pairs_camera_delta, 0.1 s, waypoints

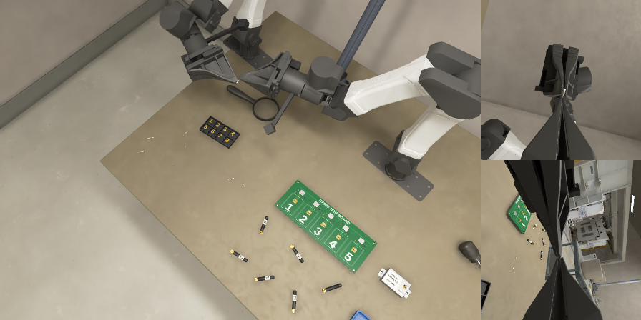R -16 -202 830, 45 86 -25, -6 -25 -97, 2. L 8 -202 829, -89 -43 16, -6 -24 -97, 0. Camera 888, -3 -41 -91

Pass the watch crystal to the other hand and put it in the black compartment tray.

R: position x=+0 y=+0 z=+0 rotation rx=+0.3 ry=+0.0 rz=+0.7 grip=-2 | L: position x=+0 y=+0 z=-1 rotation rx=+0.1 ry=-0.9 rz=-0.1
